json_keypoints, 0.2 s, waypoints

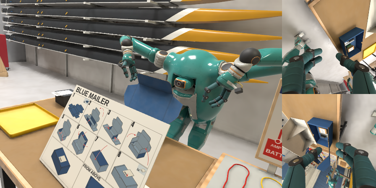R 436 -186 233, 35 58 -74, -90 -1 -44, 35, tips 0 -27 145, 12 25 147, -12 26 147. L 393 277 223, 17 -44 -88, 83 -42 37, 35, tips 0 27 146, 12 -26 146, -12 -26 147. Base. Camera 1180 576 465, -71 -64 -29, -68 72 10
{"right": {"points": [393.4, -255.4, 321.7, 460.6, -185.9, 245.4, 411.0, -186.4, 221.2], "thumb": [0.0, -26.8, 145.5], "index": [11.5, 25.2, 146.7], "middle": [-11.5, 25.9, 146.7]}, "left": {"points": [372.8, 329.7, 328.9, 415.9, 265.5, 233.1, 369.9, 288.6, 212.9], "thumb": [0.0, 26.8, 145.8], "index": [11.5, -25.5, 146.4], "middle": [-11.5, -25.8, 146.6]}, "base": [0.0, 0.0, 0.000]}

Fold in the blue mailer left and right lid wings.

{"right": {"points": [393.4, -255.7, 321.5, 460.5, -186.1, 245.2, 410.7, -186.6, 221.1], "thumb": [0.0, -26.9, 145.4], "index": [11.5, 24.9, 146.8]}, "left": {"points": [388.2, 291.7, 322.8, 447.8, 223.0, 239.7, 398.2, 230.8, 216.2], "index": [11.5, -25.6, 146.3]}}
